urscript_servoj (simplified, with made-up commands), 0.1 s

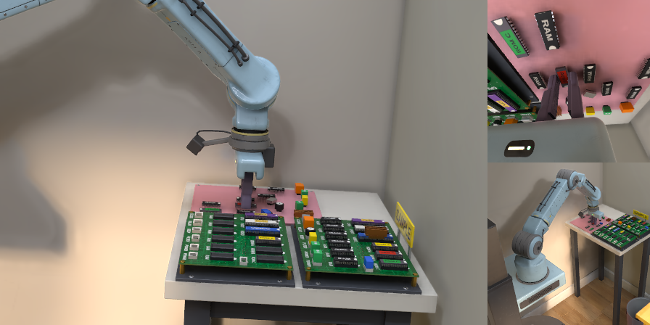R joints -18 59 -1 74 -13 54 0, 660 190 18, 0 0 -100, -5 100 0, 14. Torso joints 420. Camera 630 -1143 416, 2 97 -24, 100 0 6
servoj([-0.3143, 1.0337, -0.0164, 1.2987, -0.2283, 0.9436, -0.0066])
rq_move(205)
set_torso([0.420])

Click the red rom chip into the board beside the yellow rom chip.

servoj([-0.3148, 1.0211, -0.0172, 1.3017, -0.2311, 0.9546, -0.0099])
rq_move(254)
